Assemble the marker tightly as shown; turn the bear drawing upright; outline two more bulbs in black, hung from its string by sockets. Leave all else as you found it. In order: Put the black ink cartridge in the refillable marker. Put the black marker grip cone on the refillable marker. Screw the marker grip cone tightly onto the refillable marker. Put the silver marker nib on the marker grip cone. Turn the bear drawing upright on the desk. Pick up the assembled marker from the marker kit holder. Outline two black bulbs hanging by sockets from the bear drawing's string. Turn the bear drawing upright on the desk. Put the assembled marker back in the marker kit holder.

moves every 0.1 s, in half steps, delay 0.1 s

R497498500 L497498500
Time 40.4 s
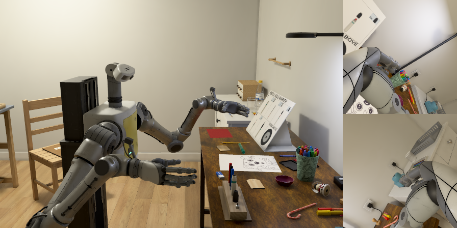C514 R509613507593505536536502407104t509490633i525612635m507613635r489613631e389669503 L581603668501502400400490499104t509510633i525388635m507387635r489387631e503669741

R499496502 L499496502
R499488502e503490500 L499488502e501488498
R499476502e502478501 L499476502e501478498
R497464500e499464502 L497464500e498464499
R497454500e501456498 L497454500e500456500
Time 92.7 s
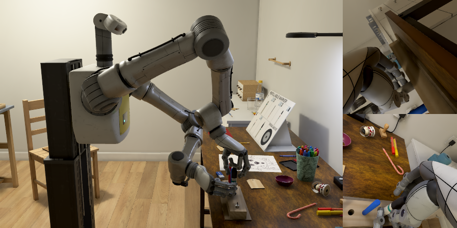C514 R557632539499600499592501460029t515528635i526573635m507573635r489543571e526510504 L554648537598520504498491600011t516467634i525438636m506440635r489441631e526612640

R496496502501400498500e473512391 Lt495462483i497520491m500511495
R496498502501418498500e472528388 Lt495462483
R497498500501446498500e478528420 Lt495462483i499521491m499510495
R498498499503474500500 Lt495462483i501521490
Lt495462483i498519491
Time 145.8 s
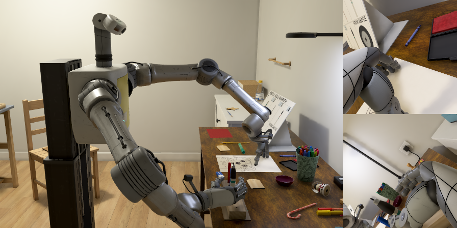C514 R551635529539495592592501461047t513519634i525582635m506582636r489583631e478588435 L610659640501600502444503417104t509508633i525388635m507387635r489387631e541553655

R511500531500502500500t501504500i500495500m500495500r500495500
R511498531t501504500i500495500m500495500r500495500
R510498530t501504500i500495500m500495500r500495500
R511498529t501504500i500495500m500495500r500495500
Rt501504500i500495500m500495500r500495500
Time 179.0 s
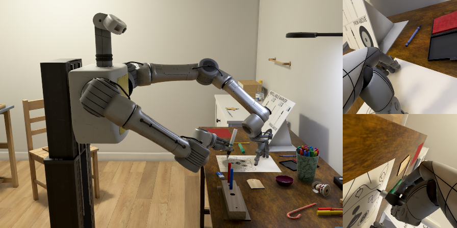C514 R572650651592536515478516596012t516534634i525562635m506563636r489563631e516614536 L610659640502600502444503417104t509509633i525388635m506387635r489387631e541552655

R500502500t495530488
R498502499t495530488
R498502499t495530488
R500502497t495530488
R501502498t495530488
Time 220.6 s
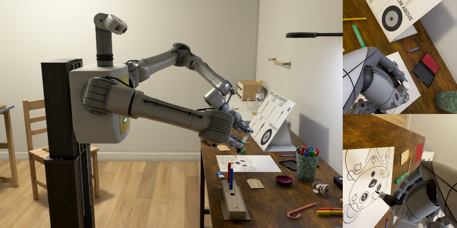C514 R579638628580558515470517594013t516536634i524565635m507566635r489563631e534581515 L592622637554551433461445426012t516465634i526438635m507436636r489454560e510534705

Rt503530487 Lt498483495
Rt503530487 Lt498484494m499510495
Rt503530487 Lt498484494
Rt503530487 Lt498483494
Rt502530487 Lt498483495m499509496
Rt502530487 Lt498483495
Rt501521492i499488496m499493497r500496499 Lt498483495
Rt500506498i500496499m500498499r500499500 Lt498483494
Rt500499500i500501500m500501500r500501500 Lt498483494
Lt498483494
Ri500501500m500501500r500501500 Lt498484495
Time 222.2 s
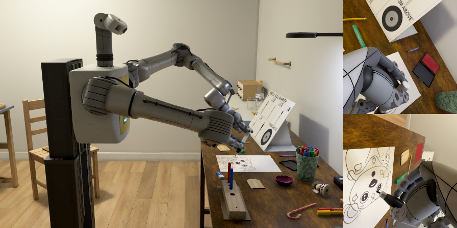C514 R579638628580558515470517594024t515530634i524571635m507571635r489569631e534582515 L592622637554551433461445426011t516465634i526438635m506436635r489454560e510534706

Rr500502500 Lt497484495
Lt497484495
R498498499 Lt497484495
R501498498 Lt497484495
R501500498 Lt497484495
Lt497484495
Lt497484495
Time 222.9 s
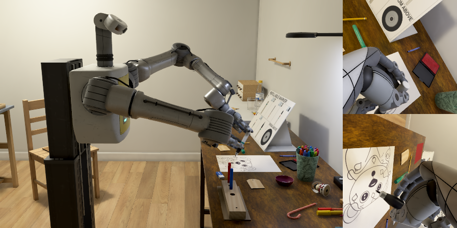C514 R579639628580558515470517594026t515529634i525572635m507572635r489573631e534582515 L592622637554551433461445426011t516465634i526438635m506437635r489454560e510534706

Lt497484495
R498498499 Lt497484495
Rt500501500i500498500m500498500r500498500 Lt497484495
Rt501504500i500495500m500495500r500495500 Lt496484495
Rm500495500 Lt496484495
Rt501504500i500495500m500495500r500495500 Lt496484495
Rt500498500i500495500m500494500r500495500 Lt496484495
Rt500499500i500499500m499499499r500495500 Lt496484495
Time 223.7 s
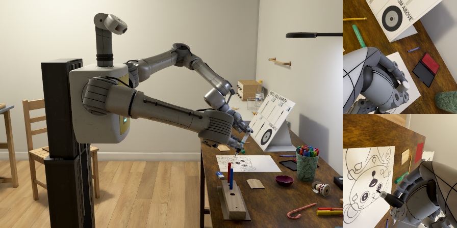C514 R579639629580558515470517594019t516532634i525567635m507567636r489567631e534582515 L592622637554551433461445426011t516465634i526438635m506437635r489454560e510534706

Rt501513497i499495498m499497498r500495500 Lt496484495
Rt503527491i498489495m499495497r500497500 Lt496484495
Rt504533487i498484494m500492497r500495498 Lt496484495
Rt503531487i498484493r500493497 Lt496484495
Rt503530488i498483493m500490496 Lt496484495
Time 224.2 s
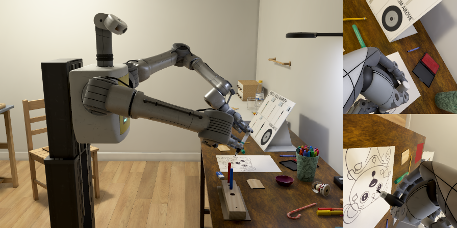C514 R579639629580558515470517594015t516534634i525565635m506566635r489564632e534582515 L592622637554551433461445427011t516465634i526438635m506437635r489454560e510534705

Rt503530488r500494498 Lt496484495
Rt503530487 Lt496484495
Rt503530487m499491496 Lt496484495
Rt503530488 Lt496484495
Rt503530488 Lt495484495
Rt503530488 Lt495484495
Rt503530488 Lt495484495
Rt503530488 Lt495484495
Rt503530488 Lt496488497i499504499m500506497
Rt503530488 L496496499t499497499i500501499m500502499
Rt503530488 Lt500501500i500499500m500499500
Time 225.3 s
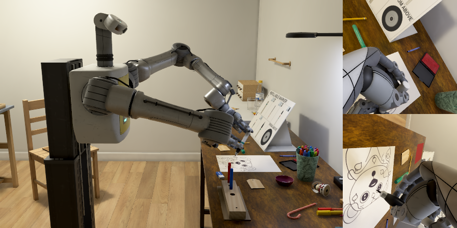C514 R579639629580558515470517594015t516534634i525564635m506565635r489564632e534582515 L592622637554551433461445427012t516465634i526438635m506437635r489454560e510534705

Rt503530488
Rt502530488 Li500499500m500499500
Rt502530488r500494497 Lt500501500i500499500m500499500
Rt502530488 Lt500503500i500497500m500497500
Rt502530488 Lt499507500i500490500m500492500r500501504
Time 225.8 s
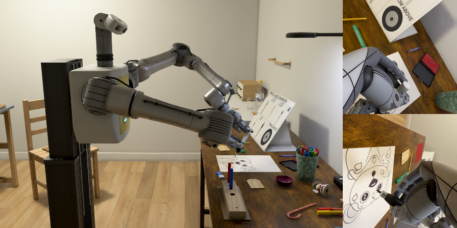C514 R579639629580558515470517594015t516534634i525564635m506565635r489564631e534582515 L591621637554551433461445426016t516467634i526436636m507434636r489454560e510534706

Rt502530488m500492497r500496498 Lt498510500i500488500m500490500r500501506
Rt502530488 Lt498511500i500488500m500488500r500501506
Rt502530488 Lt498510500i500489500m500489500r500501506
Rt502530488 Lt498510500i500489500m500489500r500501505
Rt502530488 Lt498510500i500489500m500489500r500501504
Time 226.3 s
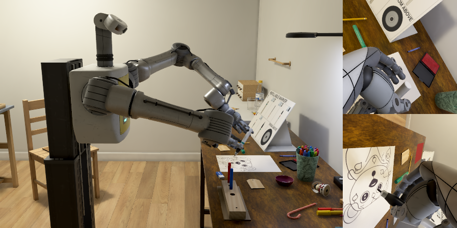C514 R579639629580558515470517594014t516534634i525564635m506565635r489564631e534582515 L591621637554551433461445426044t513480634i526420636m507420636r489455567e510534706

Rt502530488 Lt498511500i500489500m500489500
Rt502530488 Lt498511500i500490500m500489500
Rt502530488 Lt498511500i500490500m500489500
Rt502530488 Lt498511500i500489500m500489500
Rt502530488 Lt498511500i500489500m500489500
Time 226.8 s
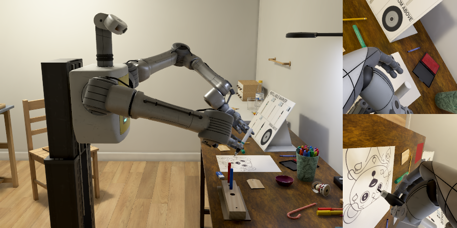C514 R579639629580558515470517594014t516534634i525564635m506565635r489564631e534582515 L591621637554551433461445426078t511497634i526403636m507402636r489456571e510534706

Rt502530488 Lt499509498i499493500m500490499
Rt502530488 Lt499506499i500493499m500492500
Rt502530488
Rt501530488 Lm500498500
Rt501530488 Li500499500
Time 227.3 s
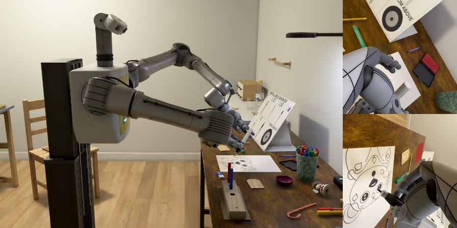C514 R579639629580558515470517594014t516534634i525564635m506565635r489564631e534582515 L591621637554551433461445426104t509510633i526388635m507387636r489456571e510534706

Rt501530488
Rt501530488
Rt501530488
Rt501530488 L497498500
Rt501530488
Rt501530488 L496492502
Rt501530488 L496478512
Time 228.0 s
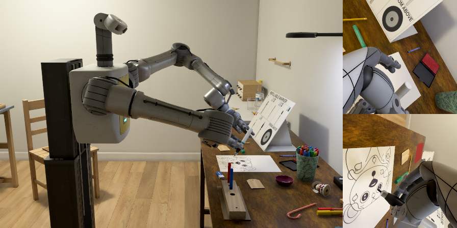C514 R579639629580558515470517594014t516534634i525564635m506565635r489564631e534582515 L591621637554551433461445426104t509510633i526387635m507387635r489456571e509534706

Rt501530488 L497464523
Rt501530488 L501458528e477472510
Rt501530488 L505460526
Rt501530488 L511472521505502504500
R496500502501502498500t501530488 L519484515511504506500
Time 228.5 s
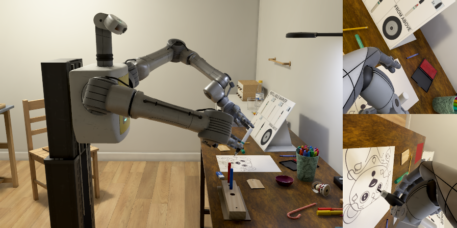C514 R579639629580558515470517594014t516534634i525564635m506565635r489564631e534582515 L592613643554551433461445426104t509510633i526387635m507387635r489456571e504529709

R489504524502502491500t501530488 L530494507518506509500
R480508545504502485500t501530488 L538502504524508511500
R474512561506502479500t501530488 L548510499529510515500
R474514563507504478500t501530488 L555516497532510517500
R474514563507504478500t501530488 L555522494534510518500e565504431
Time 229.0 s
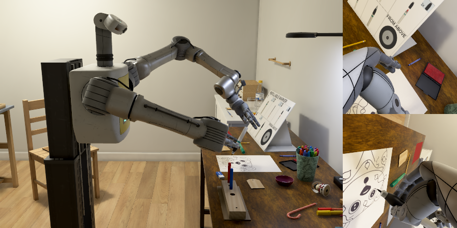C514 R576641638586549514474517595014t516534634i525564635m506565635r489564631e531591522 L602615646544568441461456419104t509510633i526387635m507387635r489456571e510526702

R476512557506502479500t500530488 L548526494533512516500e563510430
R480512545505502484500t500530488 L539530492533512516500
R484512531504502488500t500530488 L533534490533510516500
R489516517t500530488r500496499 L523542487533510516500
R494518508t500530488 L514548485535510517500
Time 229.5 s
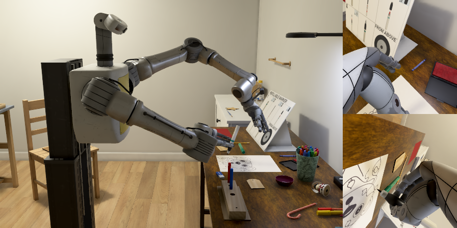C514 R572644650592536514479517596014t516534634i525564635m506565635r489564631e523605534 L612624645526588461457474413104t509510633i526387635m507387635r489456571e525528686

R496512502501498498500t500530488 L504556485535510517500
Rt500530488r500495498 L498560483533510516500
Rt500530488 L493562482533512516500
Rt500530488 L491560483532510514500
Rt500530488 L489550484529510512500
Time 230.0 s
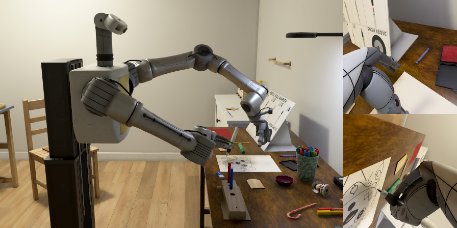C514 R572647651592536515478516596014t516534634i525564635m506565635r489564631e521607536 L613640642509599487451493413104t509510633i526387635m507387635r489456571e536536668

Rt500530488 L491542488524508511500
Rt500530488 L494534491517504508500
Rt500530488m500492497 L495534494509502504500
Rt500530488 L494536495504502501500
R498498499t500530488 L495538496
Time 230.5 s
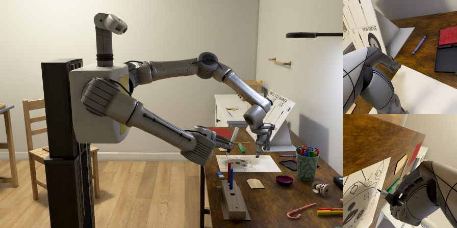C514 R572647651592536515478516596014t516534634i525564635m507565635r489564631e521607536 L611651641501600502447502415104t509510633i526387635m507387635r489456571e540545657

Rt500530488 L497532498
Rt500530488 L497526498
Rt500530488 L497518498
Rt500530488 L498514499
Rt500530488 L497512500
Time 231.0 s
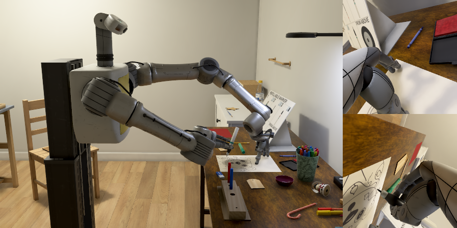C514 R572647651592536515478516596014t516534634i525564635m507565635r489564631e521607536 L611658641501600502447503415104t509510633i526387635m507387635r489456571e541551655

Rt499530488 L498510499
Rt499530488 L497506498
Rt499530488
Rt499530488
Rt499530488
Rt499530488
Rt499530488 Lt500499500
Rt499530488
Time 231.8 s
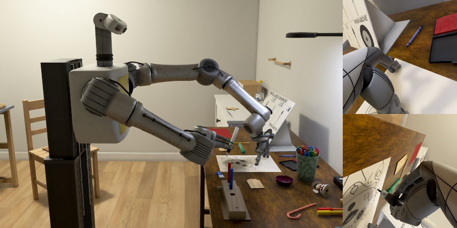C514 R572647651592536515478516596014t516534634i525564635m507565635r489564631e521607536 L611659641501600502447502415104t509510633i526387635m507387635r489456571e541552654

Rt499530488
Rt499530488 L497506498
Rt499530488 Lm500501501
Rt499530488
Rt499530488
Rt499530488 Lt500498500
R500500497t499530488
R500506497t499530488 L497508500
R500510497t499530488 Lt500497501m500502501
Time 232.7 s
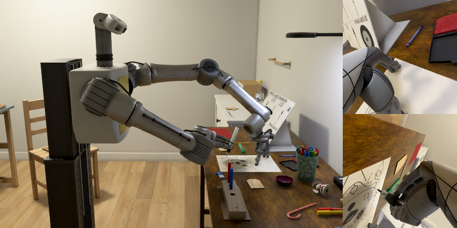C514 R572647651592536515478516596014t516534634i525564635m507565635r489564631e521607536 L611659641502600502447503415104t509511632i526387635m507387635r489456571e541552654

R500510497t499530488 Lt501495501
R501510498t499530488
R501510498t499530488 L497508498
R498506499t499530488 Lm500502500
R498504499t499530488
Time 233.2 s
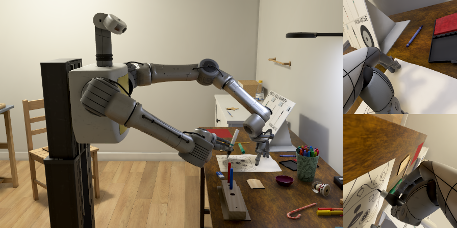C514 R572650651592536515478516596014t516534634i525564635m507565635r489564631e519609536 L611659640502600502447503415104t509509633i526387635m507386635r489456571e541553654

Rt499530488 Lm501503500
R500502500t499530488
Rt498530488 L497508500m501504501
R498502499t498530488
Rt498530488
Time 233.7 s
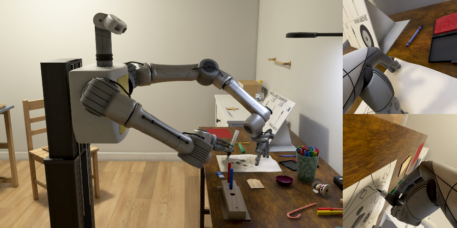C514 R572651651592536515478516596014t516534634i525564635m507565635r489564631e519610536 L611659640501600502447502415104t509509633i526387635m507386635r489456571e541553654

Rt498530488
R498500499t498530488 Lm500504501
R498502499t498530488 Lm500505501
Rt498530488e503496502
Rt498530488 Lm500505502
Rt498530488e497504500
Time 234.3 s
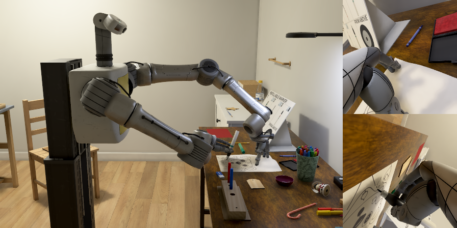C514 R572651651592536515478516596014t516534634i525564635m507565635r489564631e519610536 L611659641502600502447502415104t509509633i526387635m507386635r489456571e541553654

R498498499t498530488
Rt498530488 Lm500505501
Rt498530488
Rt498530488
Rt498530488
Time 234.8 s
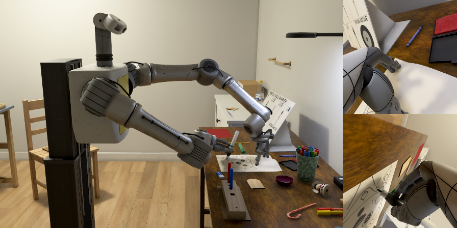C514 R572651651592536515478516596014t516534634i525564635m507565635r489564631e519610536 L611659641502600502447503415104t509508633i526387635m507387635r489456571e541553654

R501498498t498530488
R502500501t498530488
R502500501t498530488
R503500500t498530487
R504498498t498530487i497484494
R506498499t498530488
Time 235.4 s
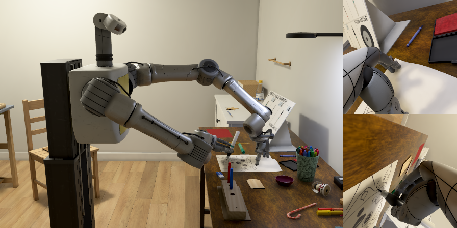C514 R572651651592536515478516596014t516534634i525564635m507565635r489564631e519610537 L611659641502600502447503415104t509508633i526387635m507387635r489456571e541553654

R504498498t498530488
Rt497530488
Rt497530488 Lm500506501
R496500499t497530488
R493500500t497530487
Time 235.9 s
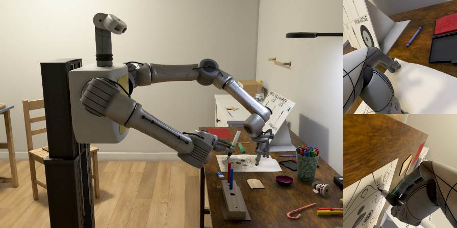C514 R573651651592536515478516596014t516535633i524565635m507565635r488563631e519610537 L611659641502600502447503415104t509508633i526387635m507387635r489456571e541553654

R493500500t497530488
R494500498t497530488
R494500498t497530488
Rt497530488
Rt497530488
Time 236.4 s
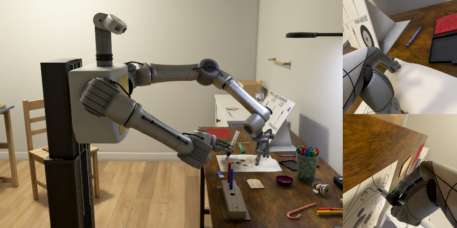C514 R572651651592536515478516596014t516534633i524565635m507565635r488563631e519611536 L611659641502600502447503415104t509508633i526387635m507387635r489456571e541553654

R498498499t497530488
R498498496t497530488 Lm501506500
R499500494t497530488
R499500492t496530487
Rt496530487 Lm500504501
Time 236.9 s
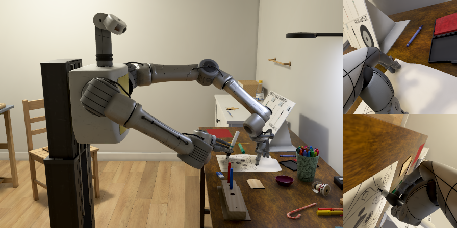C514 R572651650592536515478516596014t516534633i524565635m507565635r488563631e519611536 L611659641502600502447503415104t509508633i526387635m507389635r489456571e541553654

Rt496530487 Lm500503501
Rt496529487
R496498499t496529488m500491496
R493498500t496529488 Lm500503501
R493500500t496529488
